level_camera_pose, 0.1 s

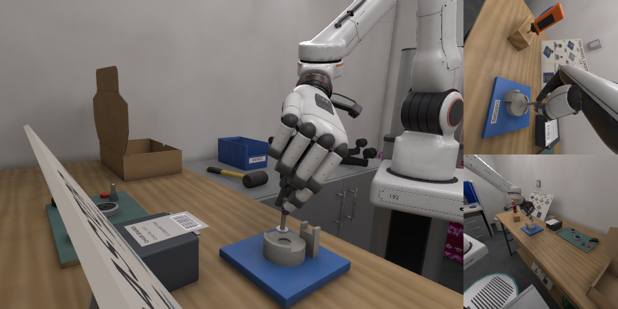R 95 170 453, -44 90 -6, 12 -1 -99, 0, tips 21 57 176, 23 81 178, 9 64 89, -14 61 80, -31 59 72. Base. Camera 291, 1 21 98, 100 -3 0
R524542363456590494512499401000t500500500i500500500m500500500r500500500l500500500 B500500500

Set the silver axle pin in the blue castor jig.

R523543363t501510497i502490497r499500500l501500500
